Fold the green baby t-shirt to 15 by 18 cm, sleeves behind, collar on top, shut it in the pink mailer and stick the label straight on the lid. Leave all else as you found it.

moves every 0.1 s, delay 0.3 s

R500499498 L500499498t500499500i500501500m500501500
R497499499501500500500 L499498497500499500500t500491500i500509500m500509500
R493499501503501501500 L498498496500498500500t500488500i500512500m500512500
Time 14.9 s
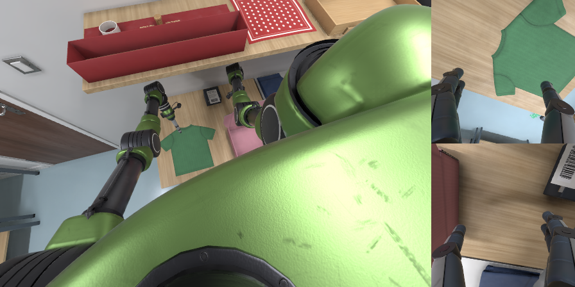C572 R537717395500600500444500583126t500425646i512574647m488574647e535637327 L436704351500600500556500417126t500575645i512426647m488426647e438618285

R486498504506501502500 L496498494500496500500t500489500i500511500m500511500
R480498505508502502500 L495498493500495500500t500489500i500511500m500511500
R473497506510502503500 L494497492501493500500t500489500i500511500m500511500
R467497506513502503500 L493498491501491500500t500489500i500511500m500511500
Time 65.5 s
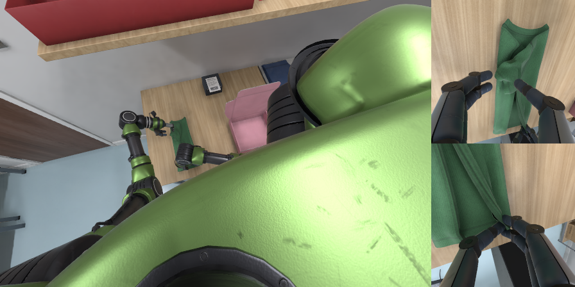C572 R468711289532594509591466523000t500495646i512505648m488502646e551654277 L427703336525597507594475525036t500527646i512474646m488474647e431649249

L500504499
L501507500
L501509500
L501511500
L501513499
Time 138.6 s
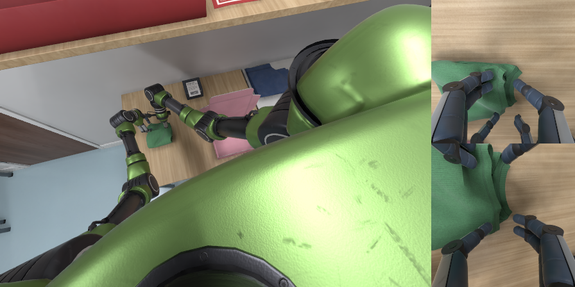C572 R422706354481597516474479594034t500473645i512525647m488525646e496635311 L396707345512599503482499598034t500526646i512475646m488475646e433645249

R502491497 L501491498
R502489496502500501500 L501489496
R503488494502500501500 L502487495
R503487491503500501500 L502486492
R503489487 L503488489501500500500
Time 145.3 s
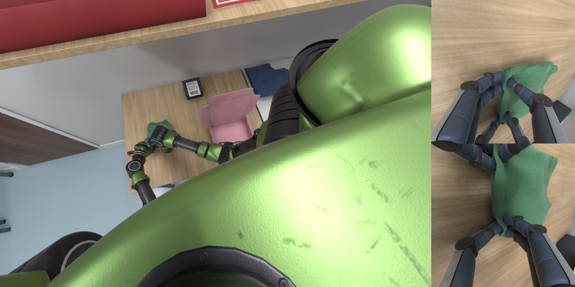C572 R428713323476583550477445581000t500491645i512507648m488507648e520651284 L403713315497586550485450585003t500514647i512493648m488495649e457653206

R501499500 L501498500
R501497500499501500500 L500496500500501500500
R501493500498502500500 L500492501
R501489500498502500500 L499489503500502500500
R500486500498503499500 L499485504499503500500
R500483500497503499500 L499481504499504499500
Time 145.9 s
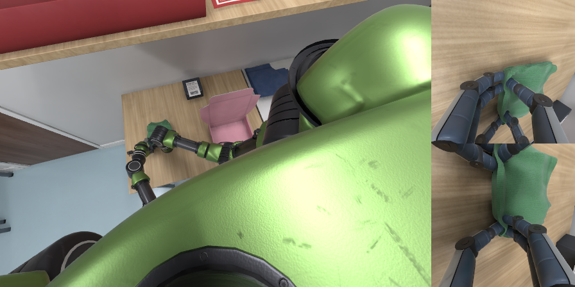C572 R428713323476583549478446581000t500492644i512507648m488507648e520651284 L403713315497586550486450585000t500513647i512494647m488496648e457653206

R500480500496504499500 L498479504499504499500
R501480500496504499500 L498479504499504499500
R501480500496504500500 L499480503498505499500
R501481500497504500500 L500480503498505500500
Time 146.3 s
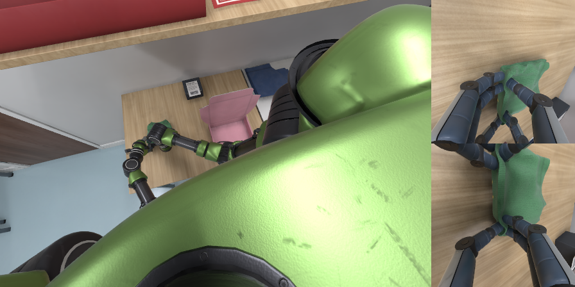C572 R428708323478585548480448583000t500493644i512506648m488507648e519651285 L402708317500587550488451586000t500513647i512494647m488496648e457653207

R501481499497506500500 L501481502497506501500
R501482497498507501500 L501481502497507501500
R501482496499509501500 L501482502497509501500
R501483494499509501500 L501482502497509501500
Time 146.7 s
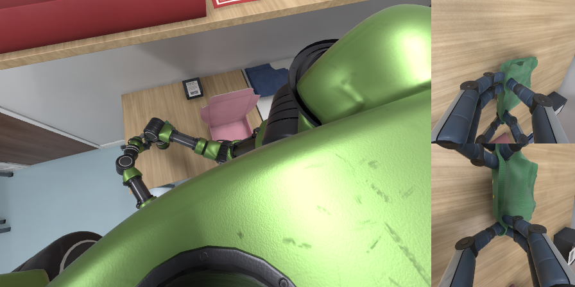C572 R428701323481587545484452586000t500493644i512506648m488507648e518650286 L402701318503588548493453588000t500513647i512494647m488496648e455653209

R501483492499509502500 L501483501496509502500
R502483491498508502500 L501483501496509502500
R502485490499508502500 L501485501496508501500
R502487491499507501500 L501487500497507501500
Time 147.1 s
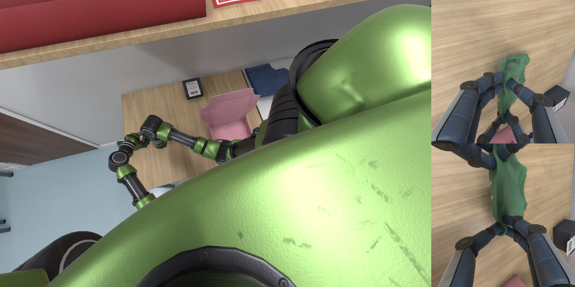C572 R428695322484588545493454588000t500493644i512506648m488507648e517650286 L402695319507590544502456590000t500513646i512494647m488496648e453654212

R502490492499506501500 L501489501497506501500
R502492494499505501500 L501492500498505501500
R501494496 L501495500
L501497500
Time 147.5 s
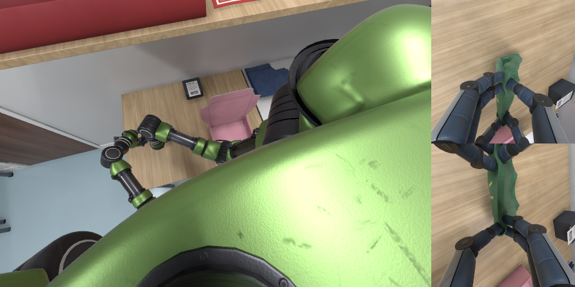C572 R428690319487588545503455589000t500493644i512506648m488507648e517650285 L402690319509592539512460591000t500512646i512494647m488496648e450654215

hold
hold
hold
hold
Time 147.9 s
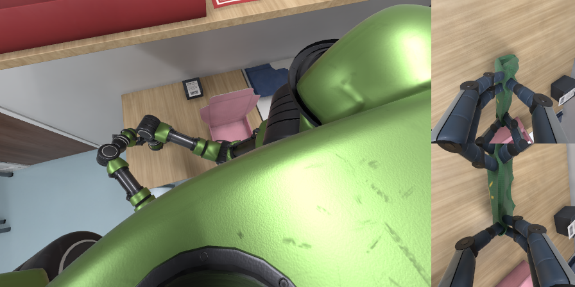C572 R428688317488589544507456590000t500493644i512506648m488507648e517650285 L402688319510592537516462591000t500512646i512494647m488496648e449654217

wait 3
R502497499 L501497499
R502490499e500491500 L501490499e499491501
R501482499e500482500 L501482499e499482501
R501473500e499475500 L501473500e499475501
R501469500e499474501 L501469500e499474502
R501469500e499474501 L501469500e499475502
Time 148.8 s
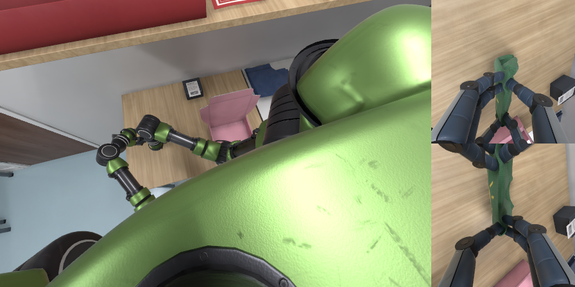C572 R429686317488589544507456590000t500493644i512506648m488507648e517650285 L402686319510592537516462591000t500512646i512494647m488496648e449654217

R501472499e499475500 L501472500e499475501
R501474499e500475500 L501474499e499475501
R501475499e500475500 L501475499e499475501
R501476500e500475500 L501475499e499475501
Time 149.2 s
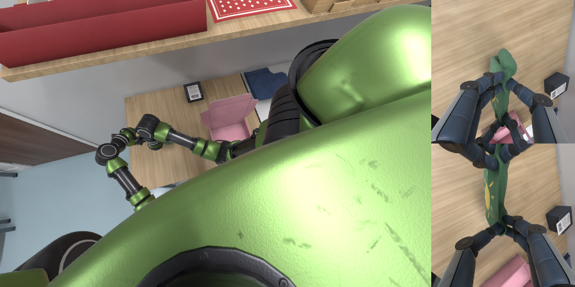C571 R426682322488589545508456590000t500493644i512506648m488507648e514648288 L400683324510592537517462591000t500512646i512494647m488496648e445651221

R501477500e500475500 L501477499e499475501
R501481500e501475500 L501481500e500475500
R502488499e501483500 L501488500e500482500
R502495499
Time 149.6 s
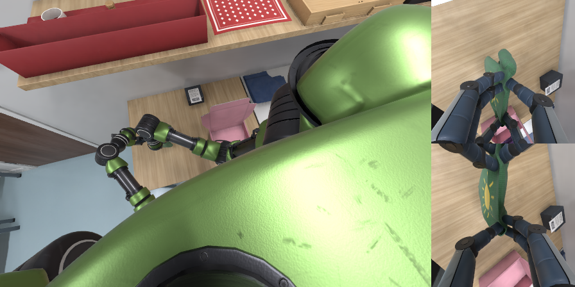C572 R429684317488589544508456590000t500493644i512506648m488507648e517649284 L403684320510592537517462591000t500512646i512494647m488496648e449653217

hold
hold
hold
hold
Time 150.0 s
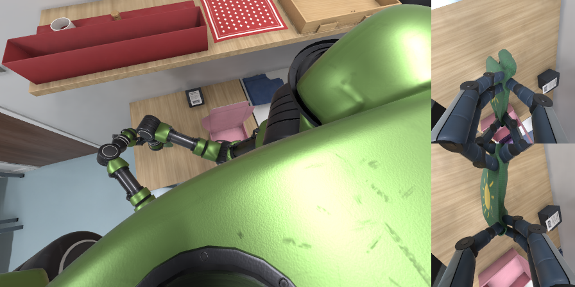C572 R423692318489589545508456590000t500493644i512506648m488507648e511654284 L396692320511592537517462591000t500512646i512494647m488496648e442658217

R501499498499501501500 L501499499499501501500
R501499497499503502500 L501499500499503502500
R500500496498505503500 L500500501498505503500
R499500495497506503500 L500500502498506503500
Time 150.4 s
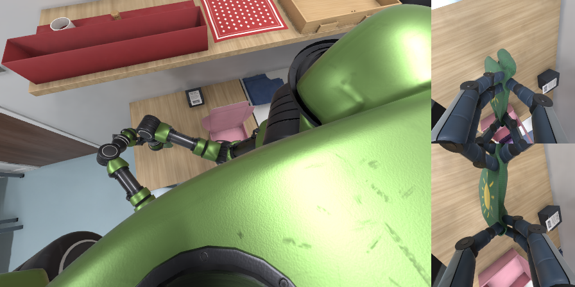C572 R423692318488589544508456590000t500493644i512506648m488507648e511654284 L396692320511592537517462591000t500512646i512494647m488496648e442658217

R499501494496508504500 L499501502497508504500
R498501493495509505500 L499501503496510505500
R498502492495510506500 L499501503496511505500
R497501492495511506500 L500501502495511505500
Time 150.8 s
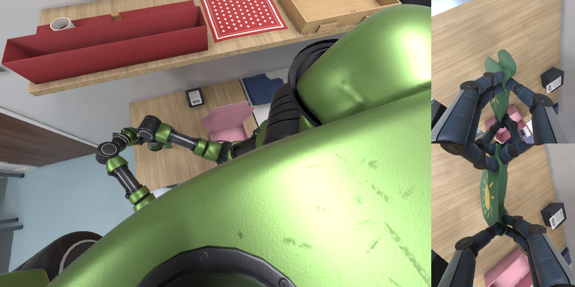C572 R422692316488590543515459590000t500493644i512506648m488507648e512654284 L396692321510594534524465591000t500512646i512494647m488496648e441658219

R497501491495511506500 L500501502496511505500
R497501491495511506500 L500501502496511505500
R497502491495510505500 L500501502496511506500
R496502491494510505500 L500501501495511506500
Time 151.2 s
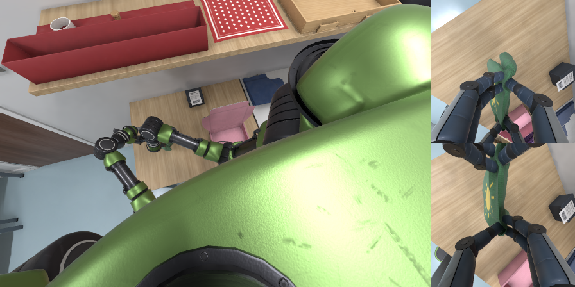C572 R421693314488591539529466590000t500493644i512506648m488507648e514655283 L395693321508596528537471588000t500512646i512494648m488496648e438657222

R496502491494510506500 L501501501495511506500
R495501491495511506500 L501501501496511505500
R495501490497511507500 L501501500497511505500
R494501490498511507500 L501501499498511506500
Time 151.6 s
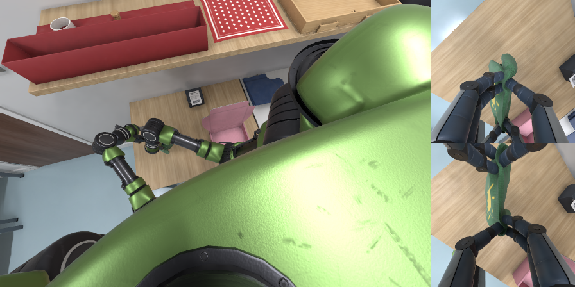C572 R419694310486593534542474587000t500493644i512506648m488507648e515655283 L395694322504598522551479584000t500512646i512494648m488496648e435657226

R494502490498511507500 L500501499499511506500
R494502490498511507500 L500502499500511506500
R494502489498511507500 L500502498499511506500
R493501490499511507500 L500502498499511506500
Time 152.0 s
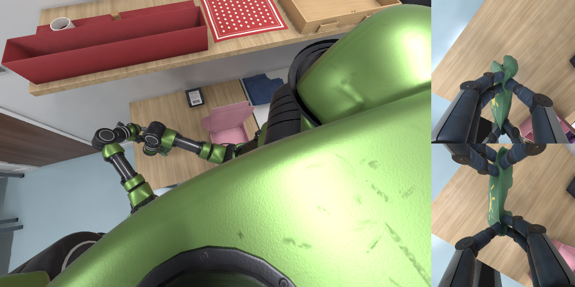C572 R417695308484593532554481582000t500493644i512506648m488507648e517656281 L395695322501598518562485577000t500512646i512494648m488496648e434656229

R492501489499511507500 L499501497499511506500
R492501489499511507500 L499501497499511506500
R492502489498511507500 L499501497499512506500
R492501489498511507500 L499502497499512506500
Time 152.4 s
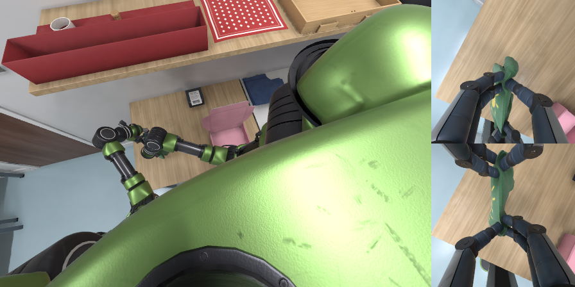C572 R414695304481592533567488573000t500493644i512506648m488507648e520656280 L394696321496598517574492567000t500512646i512494648m488496648e433656230

R493501490499510506500t500523487 L499501497500510505500
R493501490499508505500 L500501497500508504500
R495501493499506504500 L500500497500506503500t500473485
R496500494499505503500 L500500498499505503500
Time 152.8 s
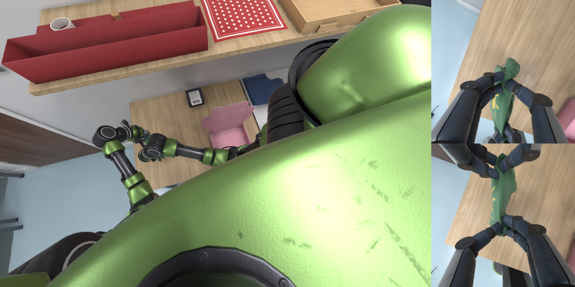C572 R410696300478591534578495563000t500493644i512506648m488507648e521657279 L394696320491598517583498556000t500511646i512494647m488496648e433656231

R499499497500503502500 L500500499
R500499498
hold
hold
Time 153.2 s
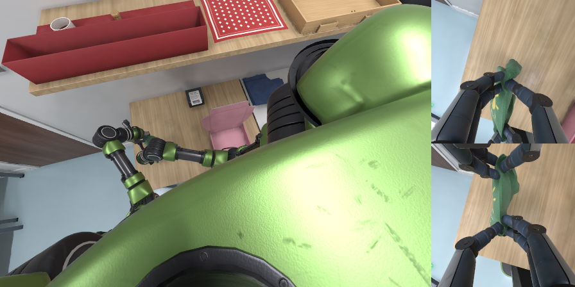C572 R408697298477591535582499557000t500493644i512506648m488507648e521657279 L393697320489598517587501550000t500511646i512494647m488496648e433656231

hold
L501499499
hold
hold
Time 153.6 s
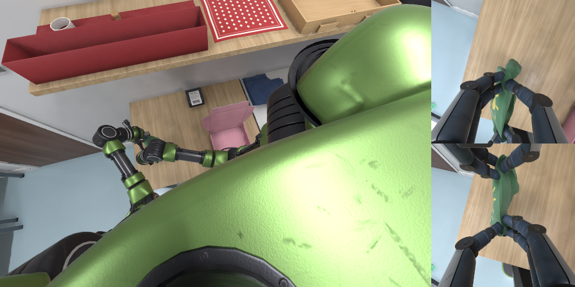C572 R408697298476591535583500556000t500493644i512506648m488507648e521657278 L393697320488598517587502549000t500511646i512495647m488496648e433656231

B497499495
B488498482
B475497465
B464496450
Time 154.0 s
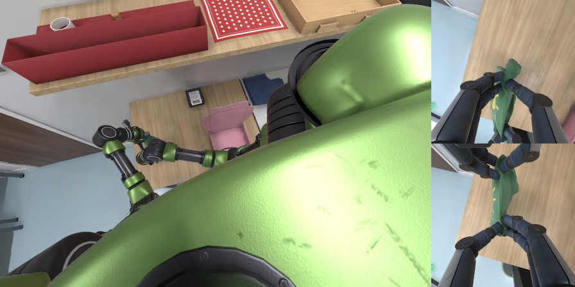C572 R408697298477591535583500556000t500493644i512506648m488507648e521657278 L393697320488598517587502549000t500511646i512495647m488496648e433656231

B457496440
B454496435
B454496435
B458496440
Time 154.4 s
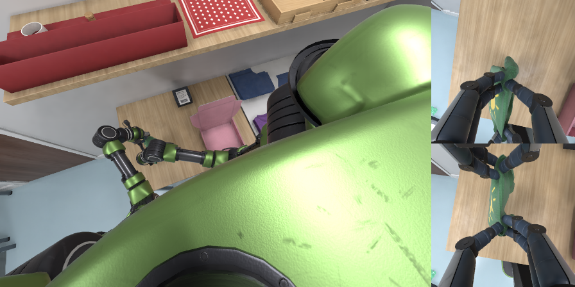C572 R412692294477591535583499556000t500493644i512506648m488507648e526652273 L397692316489598517587502549000t500511646i512495647m488496648e438651226

B466496450
B476497465
B488499482
B497494495
